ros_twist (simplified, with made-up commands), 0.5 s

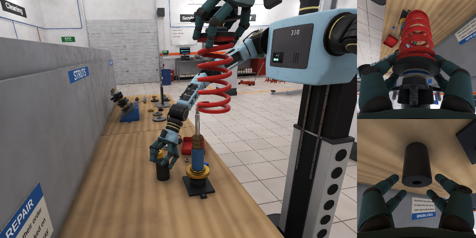R 620 -46 843, 48 39 -79, -63 78 0, 70, tips 18 -42 131, 19 44 132, -19 30 130, -19 -29 130. L 500 219 1291, 25 -47 -85, 88 48 -1, 66, tips 20 38 130, 19 -44 131, -19 -43 131, -19 43 131. Base. Camera 696 687 1264, -20 -93 -31, -97 22 -3

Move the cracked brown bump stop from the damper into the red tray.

right_twist: {linear: {x: -0.012, y: -0.009, z: 0.029}, angular: {x: 0.00, y: 0.00, z: 0.00}}
right_gripper: {position: 0.070}
right_thumb: {thumb_x: 0.000, thumb_y: -0.006, thumb_z: 0.000}
right_index: {index_x: 0.000, index_y: 0.000, index_z: 0.000}
right_middle: {middle_x: 0.000, middle_y: 0.013, middle_z: 0.000}
right_ring: {ring_x: 0.000, ring_y: -0.013, ring_z: 0.000}
left_twist: {linear: {x: 0.000, y: 0.000, z: 0.000}, angular: {x: 0.00, y: 0.00, z: 0.00}}
left_gripper: {position: 0.051}
left_thumb: {thumb_x: 0.000, thumb_y: 0.000, thumb_z: 0.000}
left_index: {index_x: 0.000, index_y: 0.000, index_z: 0.000}
left_middle: {middle_x: 0.000, middle_y: 0.000, middle_z: 0.000}
left_ring: {ring_x: 0.000, ring_y: 0.000, ring_z: 0.000}
cmd_vel: {linear: {x: 0.000, y: 0.000}, angular: {z: 0.000}}
